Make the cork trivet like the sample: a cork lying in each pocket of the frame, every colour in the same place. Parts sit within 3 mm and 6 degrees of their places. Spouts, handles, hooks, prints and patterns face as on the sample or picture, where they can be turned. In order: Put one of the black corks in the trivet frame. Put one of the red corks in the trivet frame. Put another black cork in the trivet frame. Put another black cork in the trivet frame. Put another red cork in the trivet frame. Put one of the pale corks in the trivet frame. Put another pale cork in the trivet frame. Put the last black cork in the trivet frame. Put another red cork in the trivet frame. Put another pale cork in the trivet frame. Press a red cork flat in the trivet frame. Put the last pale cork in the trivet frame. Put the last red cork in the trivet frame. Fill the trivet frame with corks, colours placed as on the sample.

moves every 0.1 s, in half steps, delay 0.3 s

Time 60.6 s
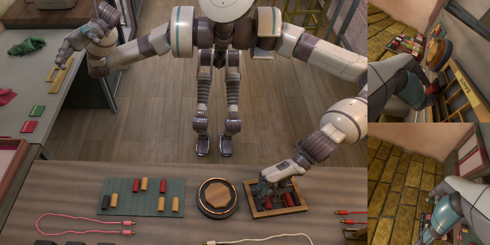C552 R407630435527485405411532469119t521486652i530630654m506630655e376727537 L565732348485586451596524511008t522463653i524424655m509444579e684686448

Lt500501500i500499500
Lt500503500i500497500
Lt500504500i499496500
Lt500503500m500501502
Lt500501500m500499505
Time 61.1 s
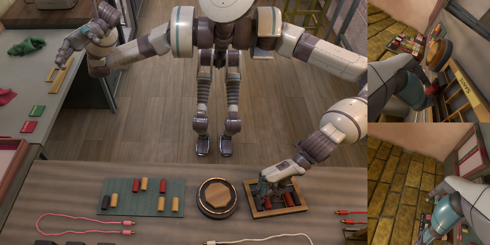C552 R407630435527485405411532469119t521486652i530630654m506630655e376727537 L565732348485586451596524511011t522464653i523422655m509444579e684686448

L500498500t499499500m500500506
L500490500t499498500i500500499m500501509
L498480500m500502507
L490464502500496502500m500501503
L474454505504492504500m500500503
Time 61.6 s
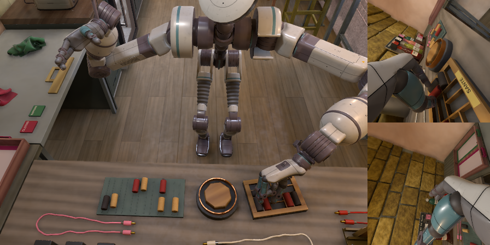C552 R407630435527485405411532469119t521486652i530630654m506630655e376727537 L565732348485586451596524511016t522467653i523418656m509444584e684686448

L448458510510486506500m500500503e479472475
L425470513514480509500
L409480515516474511500m500500502
L403488514520470513500
L403490514520468513500
